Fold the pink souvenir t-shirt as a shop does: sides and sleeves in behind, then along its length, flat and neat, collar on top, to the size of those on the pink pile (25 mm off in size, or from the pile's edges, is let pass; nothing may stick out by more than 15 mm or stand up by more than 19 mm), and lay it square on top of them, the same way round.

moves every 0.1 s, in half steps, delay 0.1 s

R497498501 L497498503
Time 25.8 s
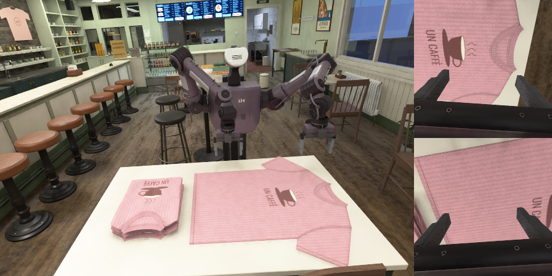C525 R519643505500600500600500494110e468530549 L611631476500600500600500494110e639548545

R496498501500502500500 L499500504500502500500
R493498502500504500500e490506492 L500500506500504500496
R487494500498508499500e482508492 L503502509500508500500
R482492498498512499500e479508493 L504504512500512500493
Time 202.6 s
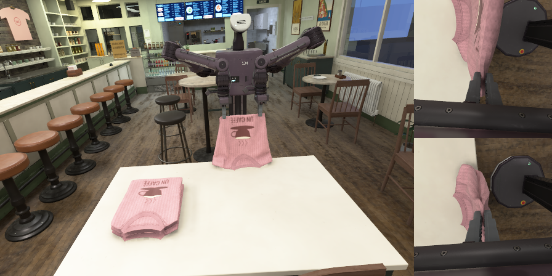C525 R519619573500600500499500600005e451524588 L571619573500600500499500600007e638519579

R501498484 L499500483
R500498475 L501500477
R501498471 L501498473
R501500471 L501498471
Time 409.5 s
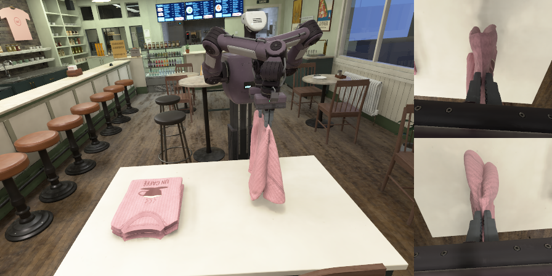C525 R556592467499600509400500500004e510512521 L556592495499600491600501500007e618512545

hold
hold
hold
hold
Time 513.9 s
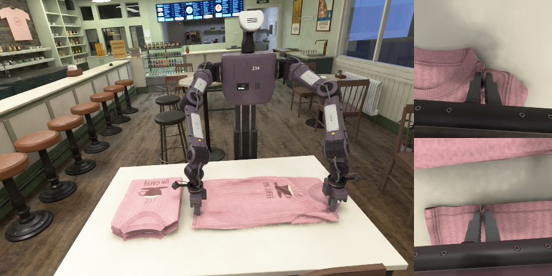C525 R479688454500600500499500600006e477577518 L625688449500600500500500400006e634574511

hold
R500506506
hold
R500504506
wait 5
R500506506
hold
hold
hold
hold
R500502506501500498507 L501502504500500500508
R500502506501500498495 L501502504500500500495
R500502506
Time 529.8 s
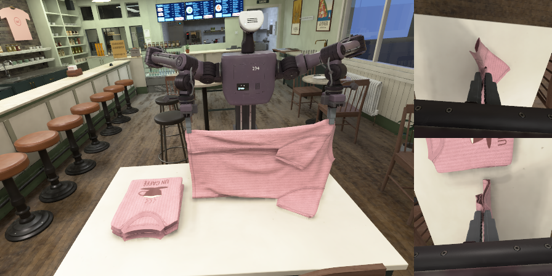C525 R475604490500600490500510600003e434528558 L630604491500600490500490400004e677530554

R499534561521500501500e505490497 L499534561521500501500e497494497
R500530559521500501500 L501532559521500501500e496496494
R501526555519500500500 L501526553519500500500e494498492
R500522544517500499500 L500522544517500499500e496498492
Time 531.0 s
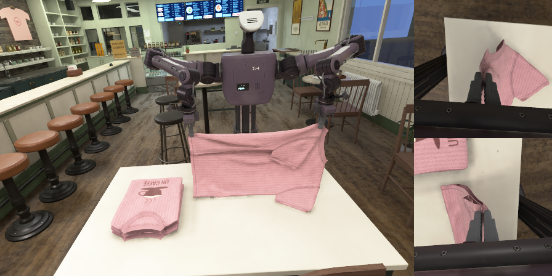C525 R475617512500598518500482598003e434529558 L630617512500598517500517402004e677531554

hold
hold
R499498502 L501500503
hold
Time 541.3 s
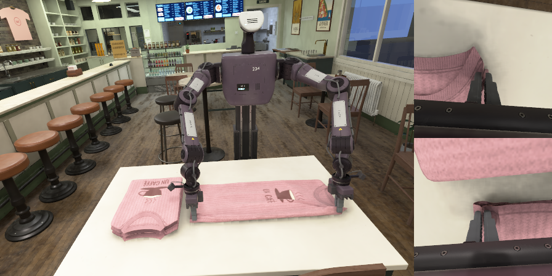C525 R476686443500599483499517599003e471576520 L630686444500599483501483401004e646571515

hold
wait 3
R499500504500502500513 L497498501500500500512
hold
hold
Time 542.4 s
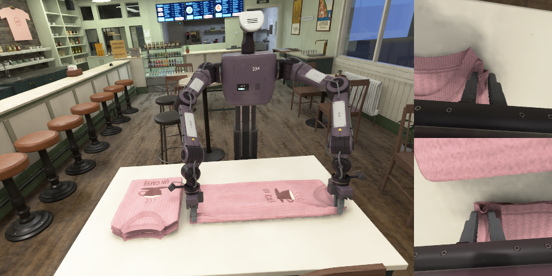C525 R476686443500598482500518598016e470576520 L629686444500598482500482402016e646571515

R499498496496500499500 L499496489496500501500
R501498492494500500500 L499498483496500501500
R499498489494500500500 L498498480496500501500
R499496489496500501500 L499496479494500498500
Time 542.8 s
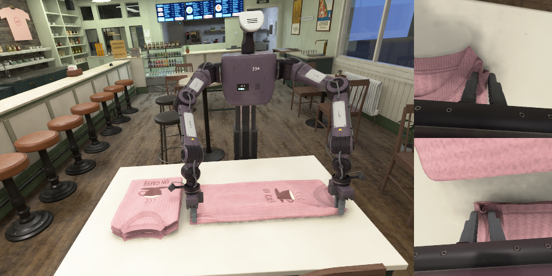C525 R476686442500598479500521598016e470576520 L629686442500598479501479402016e645572515

R499496489496500501500 L501496479494500498500
R501496492 L501494479
R501492496 L500490481
R501482498501500498500 L500482487502500501500
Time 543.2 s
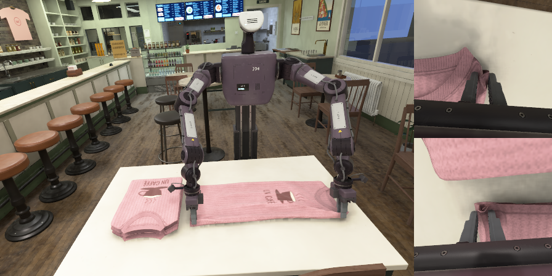C525 R476686439500597476500524597016e471577520 L629686436500597476500476403016e642573514

R499470502503500499506 L500470494504500501506
R497454508506500500500 L499454502504500499500
R499442515510500501517 L500442513509500499517
R501432521513500500500 L501434523513500500500e500456494
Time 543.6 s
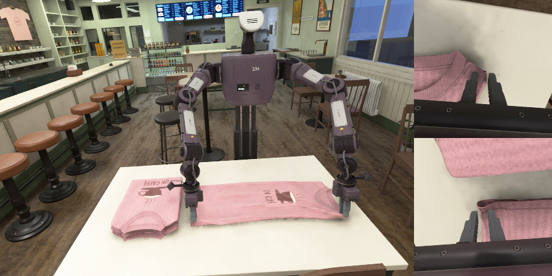C525 R476680438500598478500522598016e470573519 L629680434500598478500478402016e641570512

R501430530517500499527 L500430532516500501515
R499432535519500500500 L499432540519500500500
R499440540519500500505 L498440544519500500506
R499452535517500499500 L500450538517500499500
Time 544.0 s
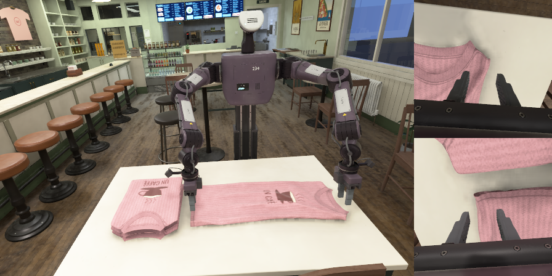C525 R476665443500599490500510599044e467563519 L629665440500599490500490401044e644560512

R499464529515500501500 L501464528515500501500
R501480517 L499480516
L500494506503500499500
hold
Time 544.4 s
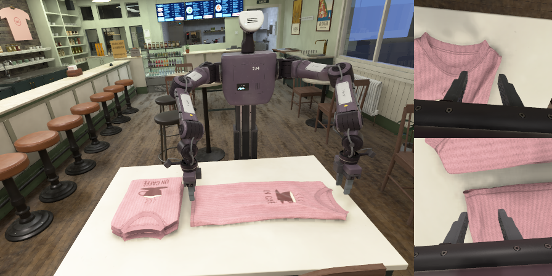C525 R476657448500600499500501600049e467559518 L629657445500600499500499400050e645555513

hold
hold
hold
L498498506
R500498506
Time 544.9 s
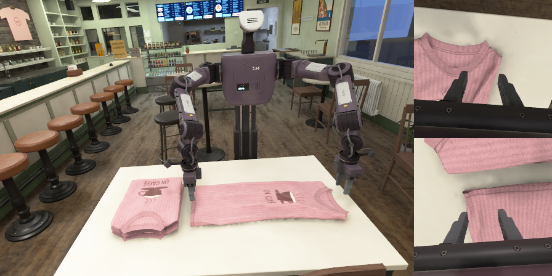C525 R476657448500600500500500600049e467559518 L629657445500600500500500400050e644555512

hold
L501498504
R499498504
hold
B500500505
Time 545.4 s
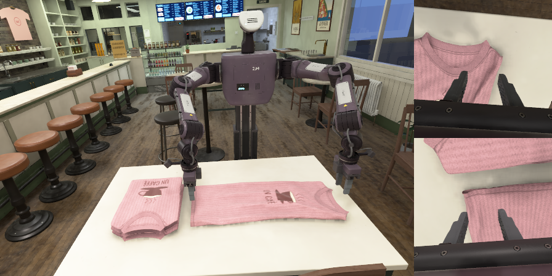C525 R476657449500600500500500600049e467559518 L629657445500600500500500400050e645555513

B499500518
B498500536
B498500551
B497500559
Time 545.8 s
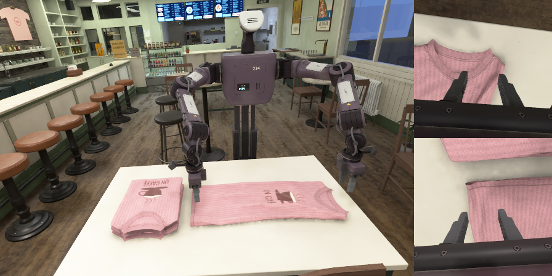C525 R483658445500600500494500600049e472559514 L637657450501600500506500400050e649555518

B497500559
B497500551
B498500538
B499500520
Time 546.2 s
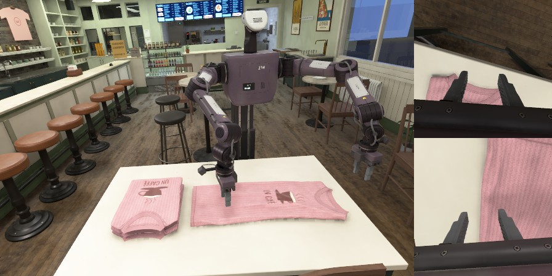C525 R513657436500600499477500597049e488559502 L663658468500600500523500403050e662555537

hold
hold
hold
hold
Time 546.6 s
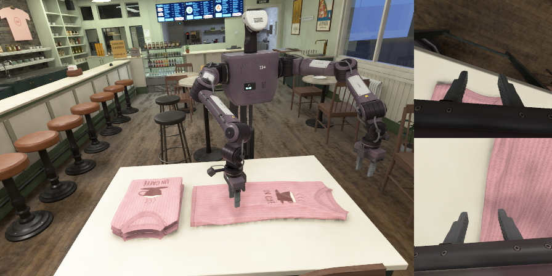C525 R518658435500600500474500597049e492559500 L667657472500600500526500404050e664555541

hold
R500496506500498500500 L494498506500498500500
R500498506500496500500 L485498506500496500500
R499500508500492500500 L474498508500492500500
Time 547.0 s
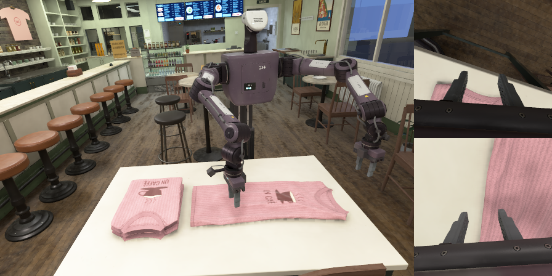C525 R518657435500600500473500596049e491559500 L667657472500600500527500404050e665555541

R499500508500490500503 L465498511500488500503
R501498511500488500500 L455500515500484500500
R504498512500484500504 L448500517500482500504
R506500515500480500500 L437500519500478500500
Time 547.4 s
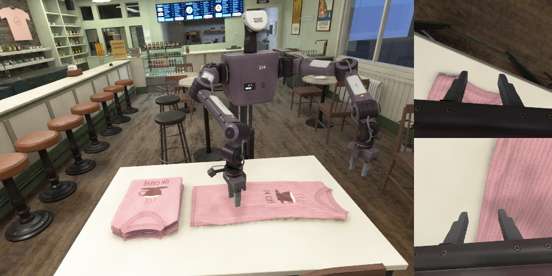C525 R518658436500600500466500594049e491558500 L660658474500600500535500406050e666555542

R508502515500476500500 L428502520500474500500
R510502516500474500500 L421504522500472500500
R513502519500474500504 L415504520500472500504
R513504519500474500500 L413504520500470500500e478512482
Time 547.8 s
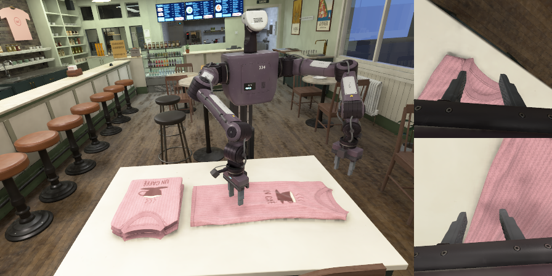C525 R520658438500600500450500587053e490557500 L644658478501600500552499415054e666557542

R515504518500474500500 L414504518499470502500e475508479
R517504518500474500500 L415506516499470502500
R517504518500472500503 L415506516500470500500
R517504518500472500500 L415506514500472500500
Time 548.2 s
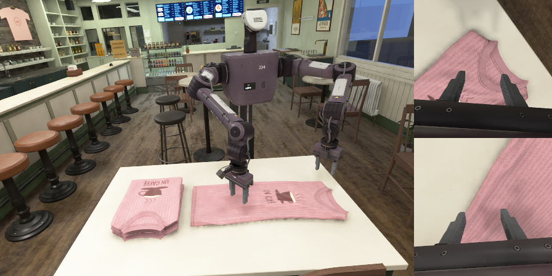C525 R524659442500600500434500575057e490556500 L625660481500600500570500429058e662559539

R519504519500474500500 L413506514499474502503
R521506520500474500500 L414506512497474501500
R525508521501472498500 L416508512497474501500
R527508521501472498500 L416510512497476501500e448518472
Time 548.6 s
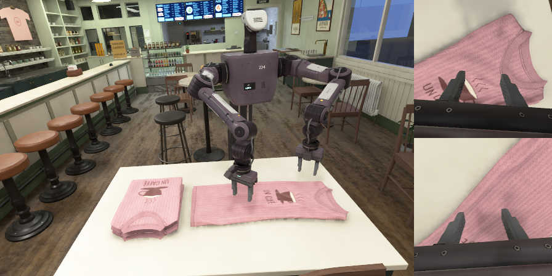C525 R528661445500600500420500560060e490555500 L607661483500600499583499445058e654564534

R529510522500474500500 L416510512499476502500
R531510521500474500500 L417510510497476501500
R535512522502474501500 L417512510497476501500
R537514523502474501500e530520497 L415514510497476501500
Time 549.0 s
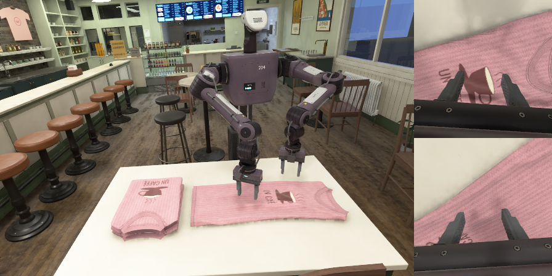C525 R534663449500600500409500542060e493555500 L588664485500600497592499461061e643568529

R539514523500474500500 L417514510497476501500
R537514523500474500500 L421512510497478501500
R537514521500476500500 L427512510497478501500
R534512520500480500500 L436512508497480501500
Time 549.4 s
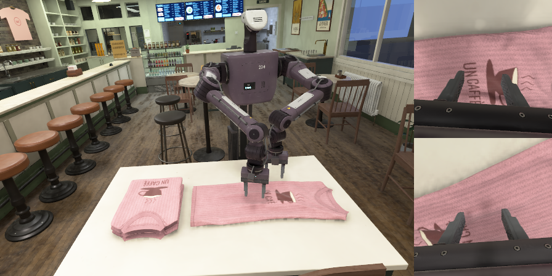C525 R542667453500600501403500523060e498558499 L569667487500600496598500479061e629574525

R530512518500482500500 L444510509499484502500
R525510514500486500500 L456508506499488502500
R520506511500488500500 L465506505498490499500
R516504509500492500500 L476504503498492499500
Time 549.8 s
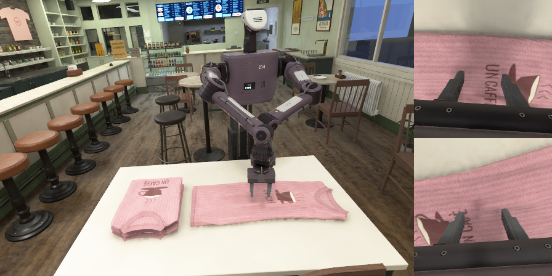C525 R549670457500600501400500509060e503559499 L557670488500600495600500491061e618577525

R510502508500496500500 L484502503
hold
hold
hold
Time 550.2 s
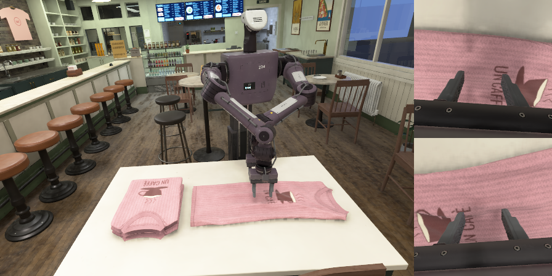C525 R551671458500600502400500505060e505560499 L552671488500600495600500495061e614578525

L501498503
R501498503
L502498501
R501498503
hold
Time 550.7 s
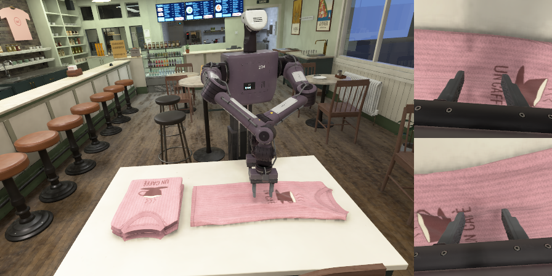C525 R551671457500600502400500505060e505560499 L553671488500600495600500495061e614578525

hold
R501504503 L503506503
R502514501 L503514503e496500499
R500524500500498500500 L501524503
R500530500 L501530503499498502500
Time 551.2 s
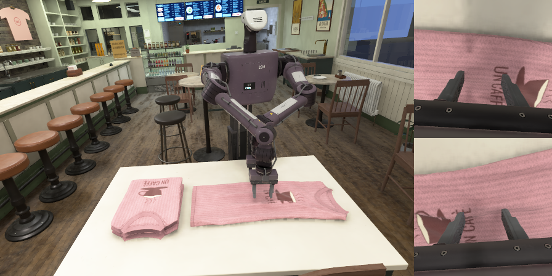C525 R551672457500600502400500505060e505561499 L553673488500600495600500495061e614578525

R501532498 L501534503
R503532499 L503532503
R500526500e514532509 L501526503
R499518502 L501518503
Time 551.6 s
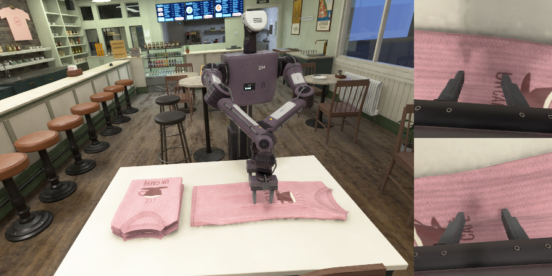C525 R551680456500600502400500504060e509567500 L553680488499600495600500496061e612582526

R499508504 L501508503
hold
R501498503
hold
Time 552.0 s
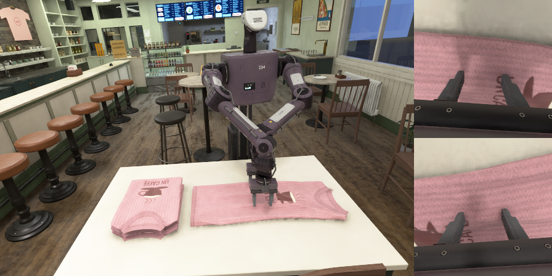C525 R551682456500600502400500504060e509569500 L553683488499600494600500496061e611583527

hold
R499500504 L501500503
R499510504 L501508503
R501522504 L501518503
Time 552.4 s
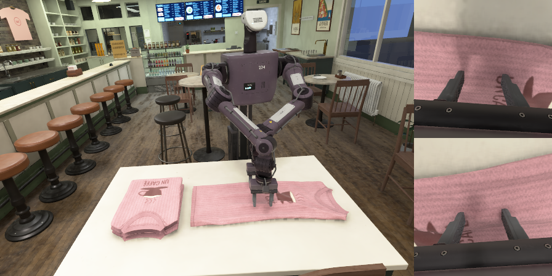C525 R551683456500600502400500504060e509570500 L553683488499600494600500496061e611583527

R503526505501500498500 L501522503
R501524503 L502522501
R501516503 L502516501
L501510503500500500497
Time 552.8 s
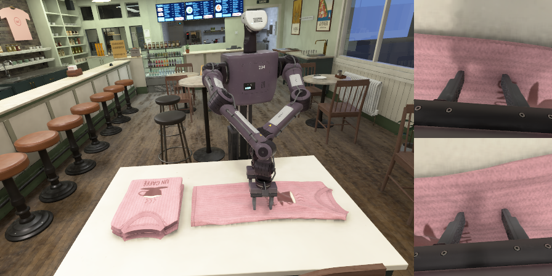C525 R551687456500600502400500504060e511573501 L553687488499600494600500496061e609585528

R499510504500500500500
R499508504 L501506503
L501506503500500500509
R501506504 L501504503
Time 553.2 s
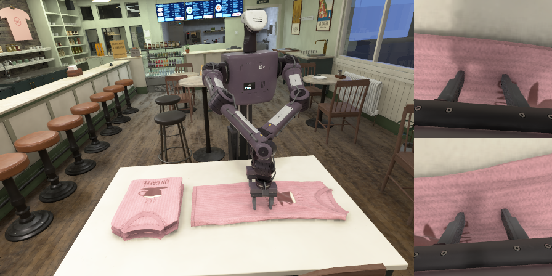C525 R551687456500600502400500504060e512574502 L553687488499600495600500496058e608585528

R501504504
R501504504500500500492 L501504503500500500493
hold
hold
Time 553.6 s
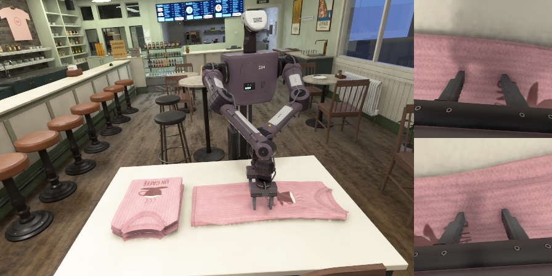C525 R551687456500600502400500504060e512573501 L553687488500600495600500496059e609585528

hold
R499502504
R499504504 L503506503
R499504504500500500492 L503506503500500500492
hold
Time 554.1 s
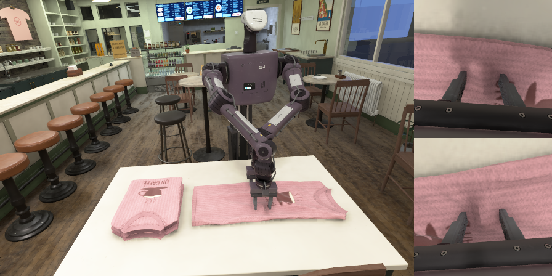C525 R551687456500600502400500504053e511573501 L552687488500600495600500496053e609585528

hold
hold
R501506504500500500492 L501504503500500500490
L501504503500500500490
R501504504
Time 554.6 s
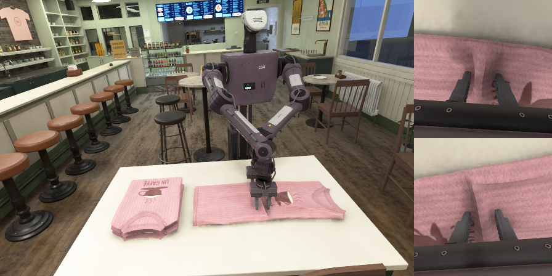C525 R551687456500600501400500504038e511573501 L552687488500600495600500496036e608585528

L504506501
R501504504502500501492 L504506501500500500493
hold
R499504504500500500500 L503504503
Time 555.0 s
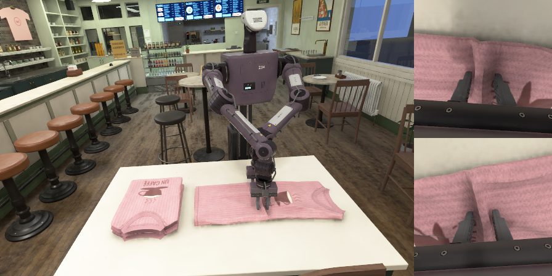C525 R552687456500600502400500504030e512573501 L552687488499600495600500496036e608585528

L503504503500500500504
R498506506
hold
R499506504500500500490 L502506501500500500492
hold
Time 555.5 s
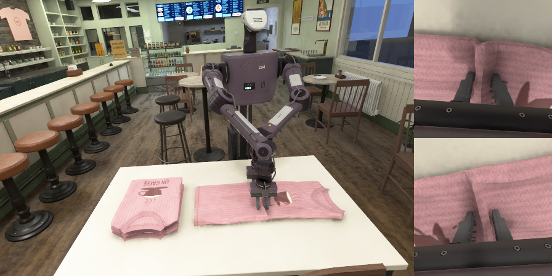C525 R551687456500600501400500504030e511573501 L552687488499600495600500496030e609585528

R498504506500500500490
hold
R499506504
R501506504502500501500
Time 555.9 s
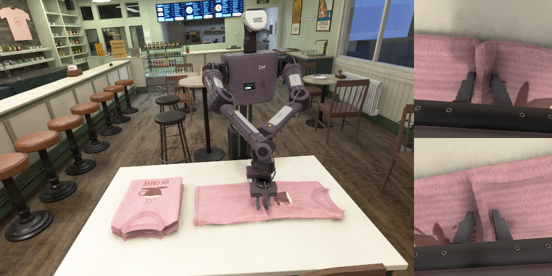C525 R551687456500600501400500504030e511573501 L552687488499600495600500496022e608585528

hold
L503506503
R498506506500500500493 L503506503498500499491
hold
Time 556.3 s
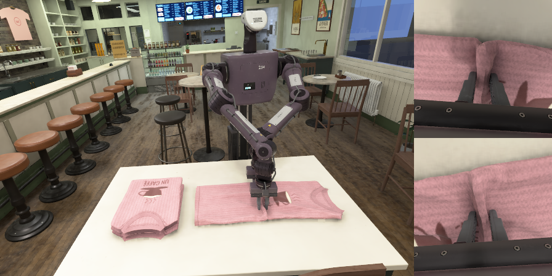C525 R551687456500600501400500504021e512573501 L552687488499600495600500495022e608585528

R498504506500500500492 L503506503500500500493
R498504506502500501492 L503506503500500500493
R496506505
hold
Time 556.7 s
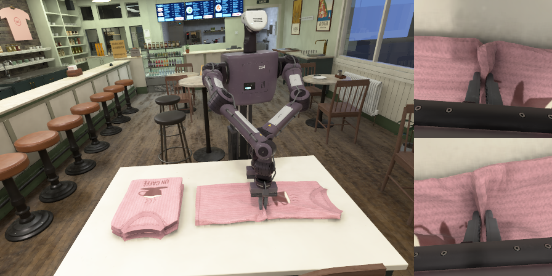C525 R552687456501600501400501504008e511573501 L552687488499600495600500495008e609585528

L503508503
hold
hold
R498508506
L503506503
R496506505
hold
L503508503
hold
hold
L503506503
R496504505
hold
R496506505 L503508503
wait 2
L503506503
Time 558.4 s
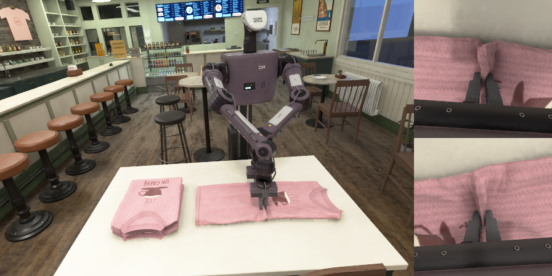C525 R552687456501600502400501504008e511573501 L552687488499600494600500495008e609585528

R498508506
L503508503
R496506505
hold
hold
hold
L503506503
R496508505
hold
hold
R496506505 L503508503
hold
hold
R498508506
L503506503
hold
R496506505
hold
L503508503
hold
L503506503
hold
hold
hold
L503508503
hold
hold
hold
L503506503
hold
hold
L503508503
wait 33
R496506505500500500506 L503508503500500500505
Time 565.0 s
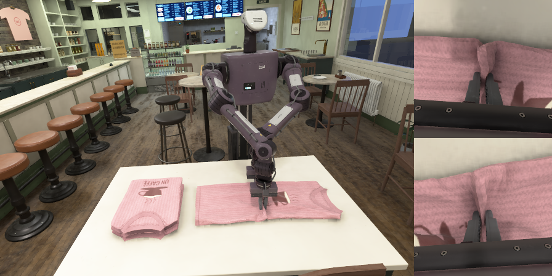C525 R552687456501600502400501504008e512573501 L552687488499600494600500495008e609586528

L503506503
R496504505502500501495 L503504503500498500495
L503504503500498500494
R498504506499502502495 L501504503500500500493
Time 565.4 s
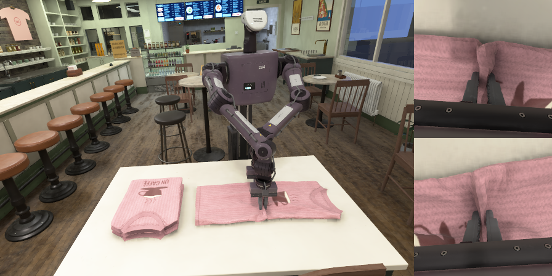C525 R551687456501600502400501504014e511573501 L552687488499600494600501496013e609586528

R498504506499500502493 L501504503500500500495
R499504504500500500495
hold
hold
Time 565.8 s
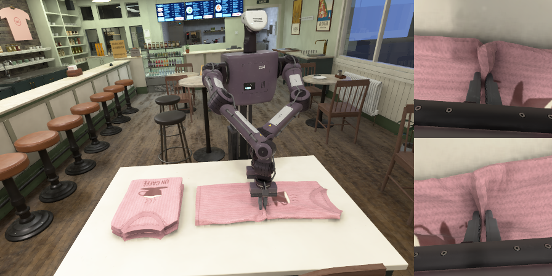C525 R551687456501600501400501504008e511573501 L553687488499600495600500496007e609586528

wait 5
R499496504501498503500 L501496503
R499486504 L501486503501500498500
R501470504 L502470501
R501454504 L501456503
